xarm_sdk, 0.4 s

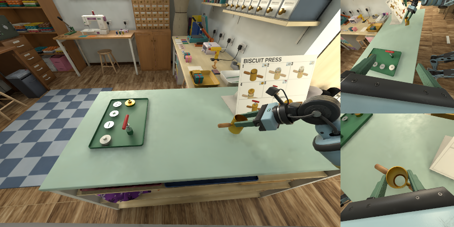R 533 -300 103, 45 50 -74, 74 -67 0, 54. L 342 371 315, 42 -73 -54, -90 -23 -38, 110. Base. Camera 209 1 471, 70 1 -71, 1 -100 0
right.set_servo_cartesian([532.9, -299.6, 102.6, 179.8, -42.4, 48.1])
right.set_gripper_position(414)
left.set_servo_cartesian([341.6, 371.1, 315.4, -144.8, -49.0, -103.4])
left.set_gripper_position(850)
base.move(0.0, 0.0, 0.0)

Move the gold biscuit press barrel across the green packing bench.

right.set_servo_cartesian([531.4, -197.5, 105.3, 180.2, -42.5, 51.7])
right.set_gripper_position(331)
left.set_servo_cartesian([341.4, 371.3, 315.5, -144.7, -49.0, -103.5])
